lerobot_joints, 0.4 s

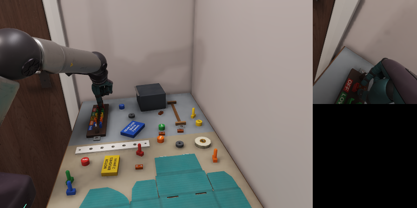R joints -32 39 51 86 -10 37 -30, 208 551 45, -5 -1 -100, -26 97 0, 0, tips 15 36 124, 16 58 125, 6 44 65, -10 42 58, -22 41 52. Torso joints 529. Base. Camera 605 -289 483, -16 88 -45, 99 17 -3
{"j1.pos": -31.8, "j2.pos": 38.5, "j3.pos": 51.1, "j4.pos": 85.9, "j5.pos": -9.6, "j6.pos": 36.9, "j7.pos": -30.0, "grip.pos": 0, "thumb_x.pos": 15.3, "thumb_y.pos": 35.9, "thumb_z.pos": 124.3, "index_x.pos": 15.8, "index_y.pos": 58.4, "index_z.pos": 125.3, "middle_x.pos": 6.4, "middle_y.pos": 44.1, "middle_z.pos": 64.8, "ring_x.pos": -10.3, "ring_y.pos": 42.4, "ring_z.pos": 57.6, "little_x.pos": -21.6, "little_y.pos": 41.0, "little_z.pos": 52.4, "t1.pos": 529.5, "forward.pos": 0.0, "left.pos": 0.0, "turn_left.pos": 0.0}

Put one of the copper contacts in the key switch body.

{"j1.pos": -32.0, "j2.pos": 38.9, "j3.pos": 50.9, "j4.pos": 86.1, "j5.pos": -9.7, "j6.pos": 36.4, "j7.pos": -30.1, "grip.pos": 0, "thumb_x.pos": 16.6, "thumb_y.pos": 43.9, "thumb_z.pos": 121.8, "index_x.pos": 16.7, "index_y.pos": 51.4, "index_z.pos": 123.3, "middle_x.pos": 6.4, "middle_y.pos": 44.1, "middle_z.pos": 64.6, "ring_x.pos": -10.5, "ring_y.pos": 42.6, "ring_z.pos": 57.4, "little_x.pos": -21.3, "little_y.pos": 41.0, "little_z.pos": 52.3, "t1.pos": 529.5, "forward.pos": -0.2, "left.pos": 0.1, "turn_left.pos": 0.0}
